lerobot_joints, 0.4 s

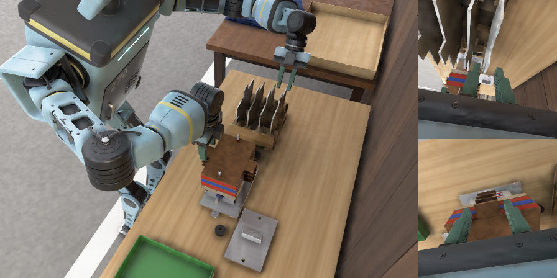R joints 121 33 -102 112 -87 81 -100, 435 -117 169, -1 -1 -100, 2 100 -1, 55. L joints 92 42 -60 80 99 -85 -57, 577 208 199, 0 -53 -85, 100 -1 0, 24. Torso joints 439. Base. Camera 714 -720 1005, -27 59 -77, 92 39 -2
{"right_j1.pos": 120.6, "right_j2.pos": 32.6, "right_j3.pos": -102.1, "right_j4.pos": 112.4, "right_j5.pos": -86.7, "right_j6.pos": 80.6, "right_j7.pos": -100.2, "right_grip.pos": 50, "left_j1.pos": 92.4, "left_j2.pos": 41.9, "left_j3.pos": -59.7, "left_j4.pos": 80.1, "left_j5.pos": 99.0, "left_j6.pos": -85.1, "left_j7.pos": -56.8, "left_grip.pos": 22, "t1.pos": 439.1, "forward.pos": 0.0, "left.pos": 0.0, "turn_left.pos": 0.0}

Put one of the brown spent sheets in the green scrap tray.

{"right_j1.pos": 120.1, "right_j2.pos": 32.6, "right_j3.pos": -102.4, "right_j4.pos": 112.4, "right_j5.pos": -87.3, "right_j6.pos": 80.2, "right_j7.pos": -100.1, "right_grip.pos": 50, "left_j1.pos": 92.4, "left_j2.pos": 41.9, "left_j3.pos": -59.7, "left_j4.pos": 80.1, "left_j5.pos": 99.0, "left_j6.pos": -85.1, "left_j7.pos": -56.8, "left_grip.pos": 22, "t1.pos": 439.2, "forward.pos": 0.0, "left.pos": 0.0, "turn_left.pos": 0.0}
